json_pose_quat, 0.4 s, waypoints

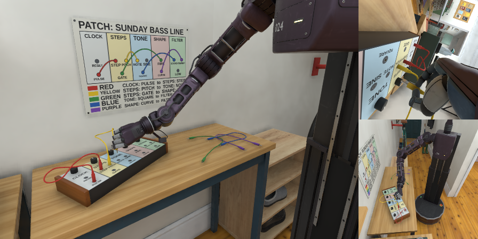R 544 -251 104, 86 -31 -41, 35 94 0, 1, tips 15 28 91, 16 45 92, 6 38 53, -9 36 47, -18 35 43. Base. Camera 365 401 378, -7 -96 -28, -100 8 -2
{"arm": {"position": [0.544, -0.251, 0.104], "rotation": [0.534, 0.149, 0.827, -0.094], "gripper": 0.001, "thumb": [0.015, 0.028, 0.091], "index": [0.016, 0.045, 0.092], "middle": [0.006, 0.038, 0.053], "ring": [-0.009, 0.036, 0.047], "little": [-0.018, 0.035, 0.043]}, "base": [0.000, 0.000, 0.000]}

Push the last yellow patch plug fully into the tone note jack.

{"arm": {"position": [0.544, -0.250, 0.093], "rotation": [0.548, 0.139, 0.818, -0.109], "gripper": 0.000, "thumb": [0.014, 0.033, 0.089], "index": [0.017, 0.040, 0.089]}}
